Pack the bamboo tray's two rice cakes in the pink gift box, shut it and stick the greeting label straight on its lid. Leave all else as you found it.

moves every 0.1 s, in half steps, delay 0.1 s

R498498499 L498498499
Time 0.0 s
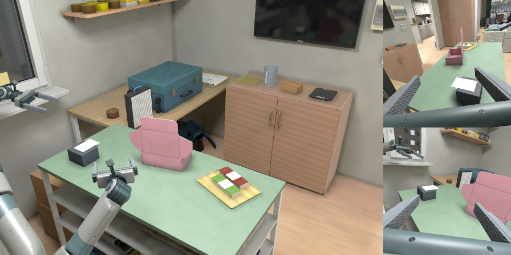C528 R419691531472518594596500528128e384726423 L313685658596525490489499401128e170694643

R498494499 L498494499
R498486499e502486501 L498486499e502488501
R498472499e502474501 L498472499e502476501
R496458498e500460500 L496458498e502462501
R496446498e502450501 L496446498e502452501
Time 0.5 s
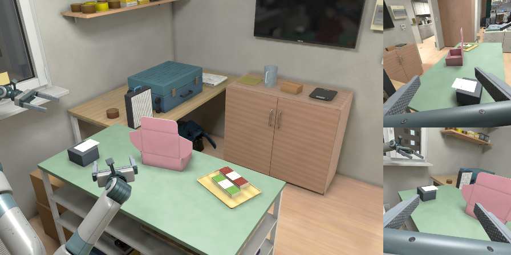C528 R420688531472518594596500528128e384723423 L313682659596525490489499401128e170690643

R496434498e506440501 L496434498e504444502
R498434499e506440501 L498436499e504442502
R498440499e504442502 L498440499e504446502
R498444499e502446501 L498446499e502448501
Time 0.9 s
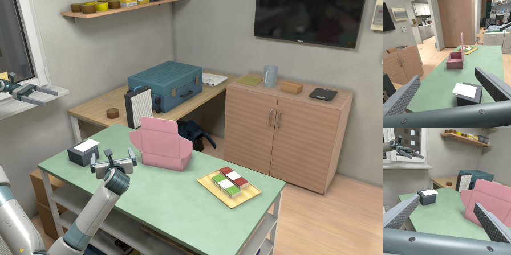C528 R419678531472519594596500528128e385713423 L313672659596525490489499401128e170680643

R498444499e502446501 L496446498e502448501
R496448498e500448500 L496448498e500450500
R496446498e500448500 L496446498e502448501
R496446498e500448500 L499446497e502448501
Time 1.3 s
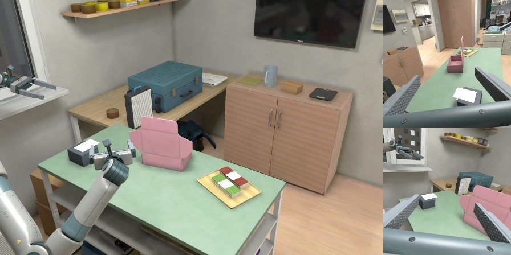C528 R419669531472519594596500528128e385704423 L312663659596525490489499401128e170672643

R498444499e502446501 L499446497e502448501
R498446499e502446501 L498446499e502450501
R498448499e502448501 L496448498e502450501
R498450499e499450502 L496450498e502452501
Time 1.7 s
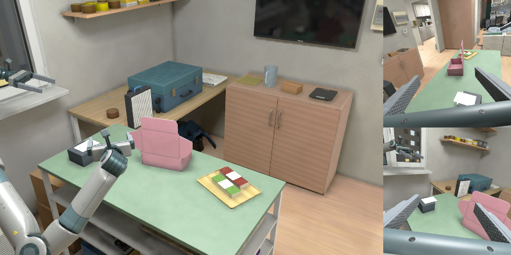C528 R419660531472519594596500528128e385695423 L313654658596525490489499401128e170663643

R497446497e501448503 L496446498e502450501
R497444497e502446501 L498444499e502448501
R496448498e500448500 L498448499e502450501
R498456499e497452501 L498458499e501454498
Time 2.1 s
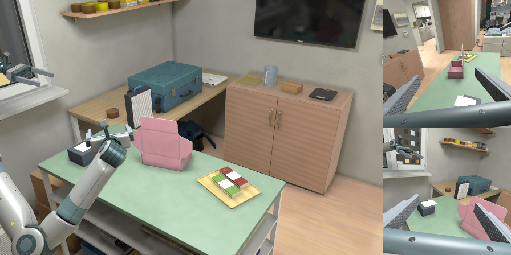C528 R419651531472519594596500528128e385687423 L313645658596525490489499401128e170654643

R498470499e496464500 L496470498e501466498
hold
hold
hold
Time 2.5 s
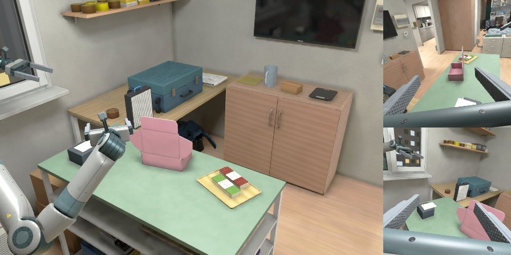C528 R420647531472519594596500528128e384682423 L312641658596525490489499401128e170650643

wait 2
R499496502501500498500
R505498509502502496500
R512502518501504492500
R517504525503506488500
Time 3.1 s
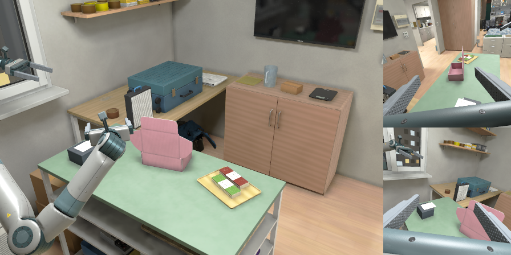C528 R420647532473518594596499528128e384682424 L312641658596525490489499401128e170650643

R523506532504506486500
R529508539504508482500
R534508546504510480500
R540512553504512476500
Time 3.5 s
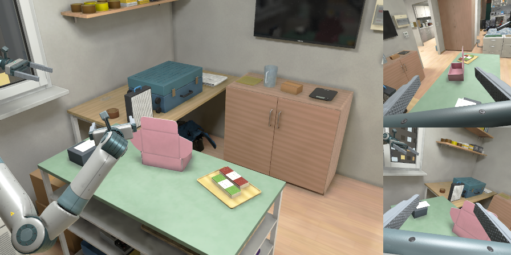C528 R425649538478519596597490524128e387682427 L312641658596525490489499401128e170650643

R544512559506512472500
R549512563506514466500
R553512569506514461500
R554512572504516456500
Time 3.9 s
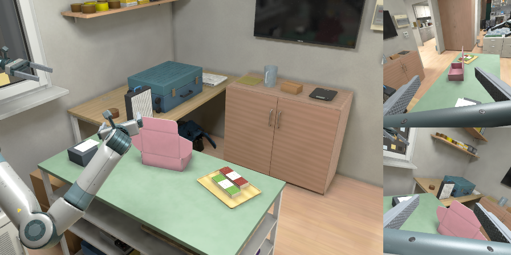C528 R433651548488518598595474517128e390683432 L312641659596525490490499401128e170650643

R556508575504516451500e528492532
R557506578505518445500e529490534
R557502580504516441500e530488535
R554498581505516434500e531488538
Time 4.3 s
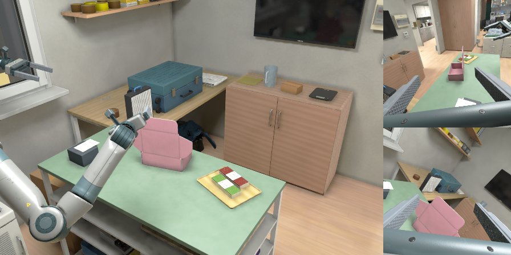C528 R442653562502517599585447508128e395681437 L312641659596525490490499401128e170649643

R550490581505516430500e532486541
R545484581504516425500e532484541
R539476581503516418500e532482542
R530470576503514414500e533480543
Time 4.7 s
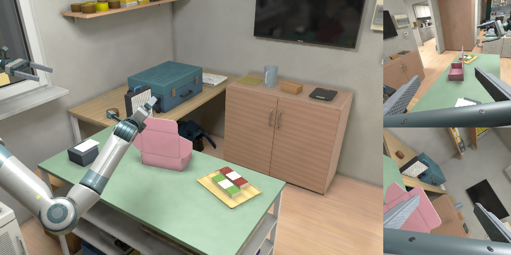C528 R451652576516511598557418500128e400679444 L313641659596525490490499401128e170649643

R519460576504512408500e533476543
R510450572503512399500e534472541
R500436570500512386500e535466544
R487426564499510377500e535462544
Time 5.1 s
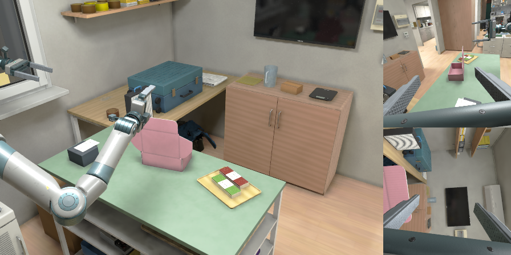C528 R455646589526497597506400496128e406674451 L312641659596525490490499401128e170649643

R473420560499510368500e536458542
R457420553501510365500e534454537
R440424548501510363500
R423430540504508362500
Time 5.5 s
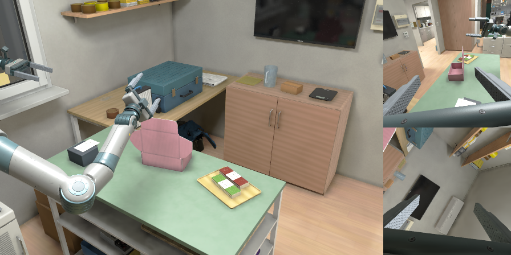C528 R451633599522478595435424498128e411667457 L312641659596525490490499401128e170649643

R407442533507506361500
R395456524508504359500e528440521
R395470515508504359500e526436516
R406478505509506360500e523436512
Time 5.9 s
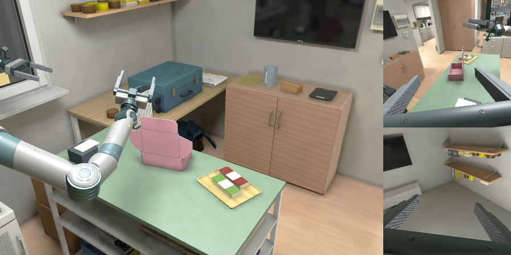C528 R436624605501464593400496500128e415659460 L312641659596525490490499401128e169650643

R419484495512508363500e518440508
R431492489515510367500e515442505
R437504483515508371500e513446501
R443514479518506375500e511446496
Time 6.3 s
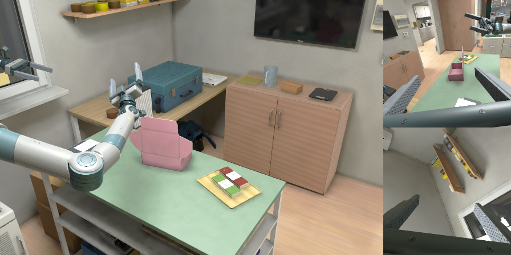C528 R423622605477466591428569507128e418649460 L312641659596525490489499401128e169649643

R450524474519504377500e508454497
R458534471519500382500e506454492
R465544465518498385500e504458491
R471550461517494392500e502464490
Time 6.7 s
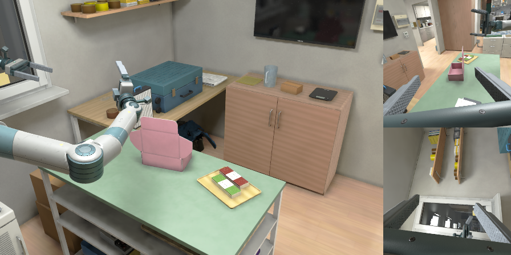C528 R415626601459479589490598518128e419641458 L312641659596525490489499401128e169650643

R479554458517492396500e500468489
R487558455517488402500e499468487
R492562453515486406500e499470487
R498564451515484412500e498476486 L498498499
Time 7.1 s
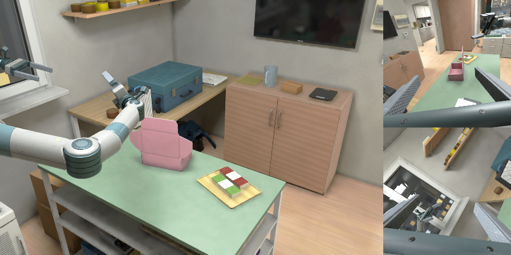C528 R412636594449499586546584529128e419635455 L312641658596525490489499401128e169650643

R503564449512482418500e498478486
R506562446511482426500e498478486
R511560446508480432500
R512556448508480438500
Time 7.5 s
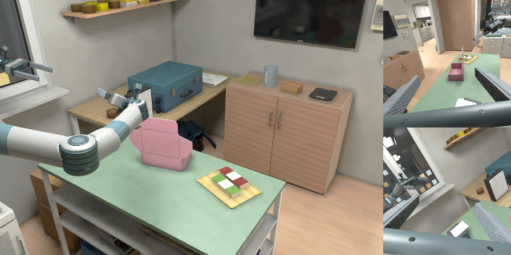C528 R413647586444518581575552540128e418631451 L313641659596525490489499401128e170649643

R513554451505480443500
R515548452505482450500e498488490
R514544454503482453500e498488490
R514538458503484460500e500488491
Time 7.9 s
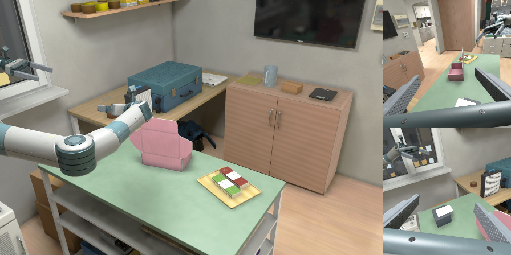C528 R416656578444533576583523551128e417629449 L313641659596525490489499401128e170649643

R512534462502484466500e501494494
R511528465501486472500e499496497
R508524471502488477500e502496496
R505518478499490482500
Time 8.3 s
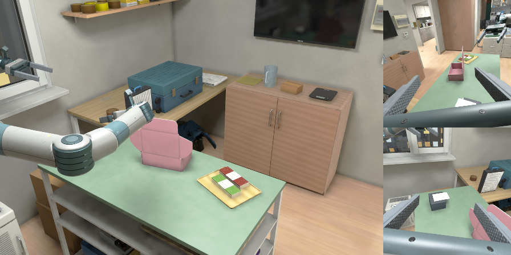C528 R418662571445543572581506558128e416628447 L313641659596525490489499401128e170649643

R503512484499494487500
R502506490
hold
hold
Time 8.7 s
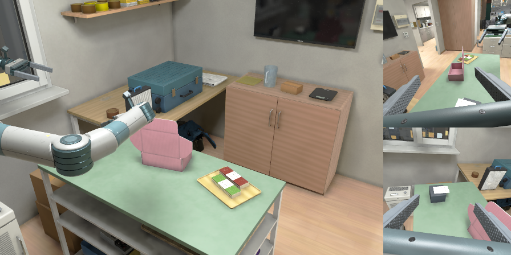C528 R419664569446547570579501561128e416628446 L313641659596525490489499401128e170649643

R496498498
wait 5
R495496498
hold
hold
hold
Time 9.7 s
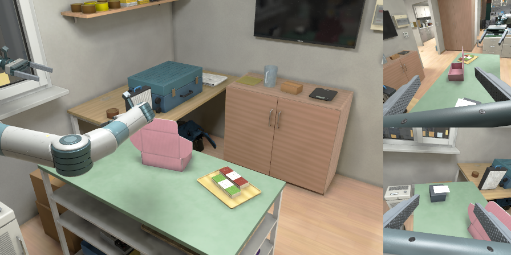C528 R419664569446547570579501561128e416628446 L313641659596525490489499401128e170649643

hold
B500499500
B500495500
B499490500
B499485500
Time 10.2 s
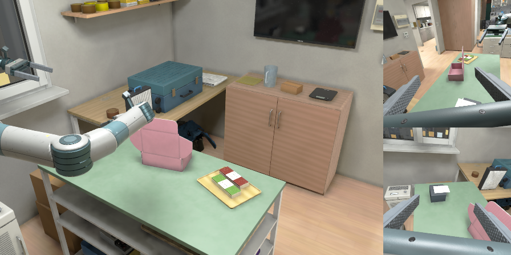C528 R420664568446547570579500561128e418628445 L313641658596525490489499401128e171649642

B499481500
B499476500
B498471500
B498467500
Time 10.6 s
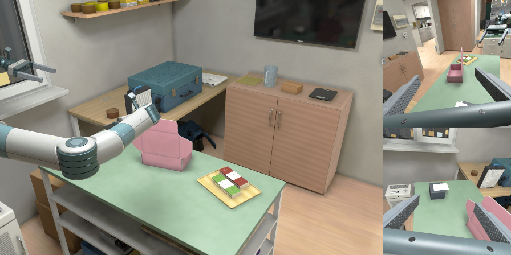C528 R427664563446547570579500561128e426628439 L321641653596525490489499401128e180649636

B498463500
B498458500
B497454500
B497451500
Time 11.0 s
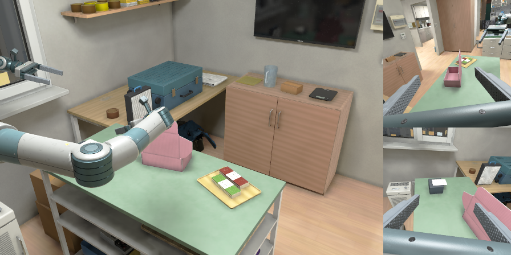C528 R441664554446547570579500561128e440628429 L334641644596525490489499401128e194649626

B497447500
B497444501
B497441501
B497438500
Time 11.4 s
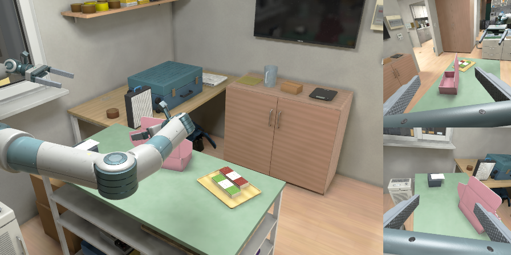C528 R460664541446547570579501561128e460628416 L354641630596525490490499401128e214649612

B496435500
B496433500
B496432500
B496430500
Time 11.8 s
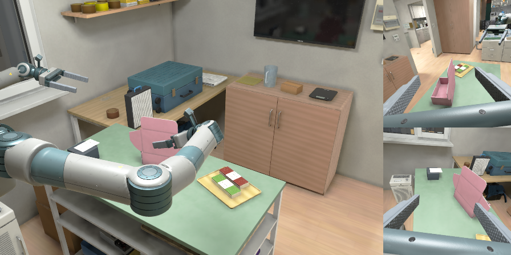C528 R484664525446547570579501561128e484628400 L377641614596525490490499401128e237649596

B496428500
B496427500
B496427500
B496427500
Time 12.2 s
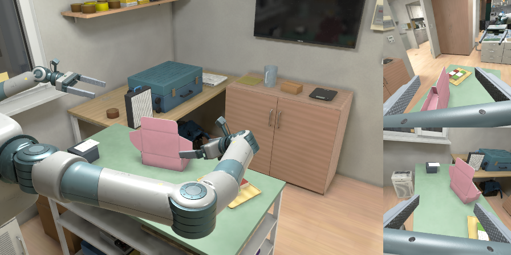C528 R510664507446547570579501561128e510628382 L403641597596525490490499401128e263649578

B496426500
B496426501
B496427501
B496429500
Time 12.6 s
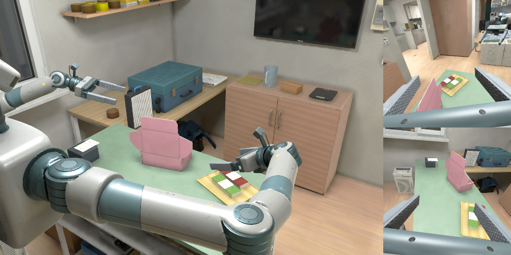C528 R536664489446547569579501561128e537628365 L429641579596525490490499401128e290649560

B496430500
B496431500
B496433500
B496435500
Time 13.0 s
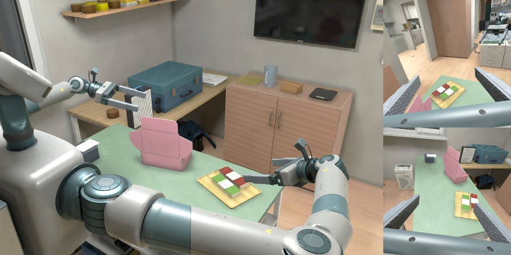C528 R561664472446547569579501561128e561628348 L454641562596525490490499401128e314649544

B497437500
B497440500
B497443500
B497447500
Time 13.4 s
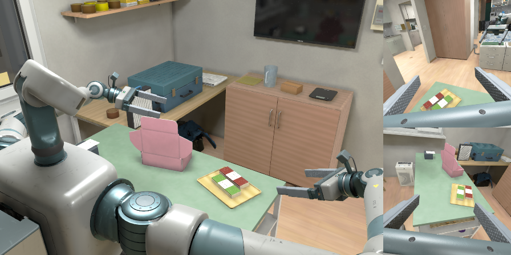C528 R584664457446547570579501561128e583628333 L477641547596525490490499401128e336649529

B497450500
B497454500
R496496500 B497458501
B498462501
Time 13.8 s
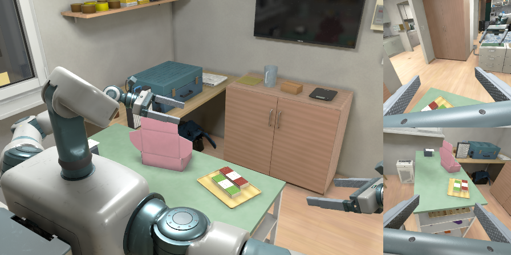C528 R601664446446547569579501561128e600628322 L494641535596525490490499401128e353649517

B498466500
B498470500
B499475500
B499479500
